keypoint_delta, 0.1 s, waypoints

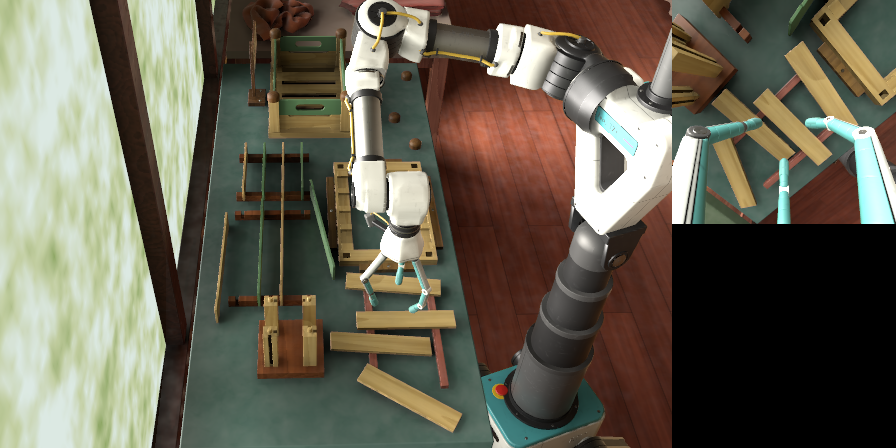R 152 1227 1020, 0 100 0, 95 0 30, 74, tips 0 -44 199, 38 22 199, -38 22 199. Base. Camera 1328, 2 71 71, 100 -2 0

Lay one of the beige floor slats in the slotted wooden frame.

R517524499512500489489500510t500505499i495497499m505497499 B500499500
